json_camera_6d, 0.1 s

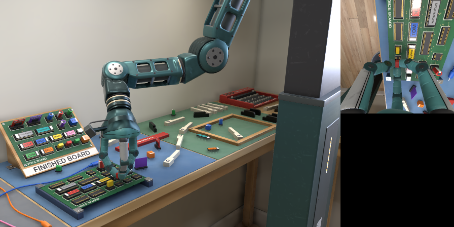R -124 146 973, -1 98 18, -30 -18 94, 5, tips 0 -12 151, 10 6 152, -8 4 151. Base. Camera 469, 2 -96 -28
{"arm": {"position": [-0.124, 0.146, 0.973], "rotation": [-0.953, 0.046, -0.301, -0.304, -0.179, 0.936], "gripper": 0.005, "thumb": [0.000, -0.012, 0.151], "index": [0.010, 0.006, 0.152], "middle": [-0.008, 0.004, 0.151]}, "base": [0.000, 0.000, 0.000]}

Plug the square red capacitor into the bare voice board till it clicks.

{"arm": {"position": [-0.125, 0.148, 0.973], "rotation": [-0.958, 0.061, -0.279, -0.286, -0.195, 0.938], "gripper": 0.000, "thumb": [0.000, -0.008, 0.149], "index": [0.005, -0.001, 0.148], "middle": [-0.006, 0.003, 0.150]}, "base": [0.000, 0.000, -0.001]}
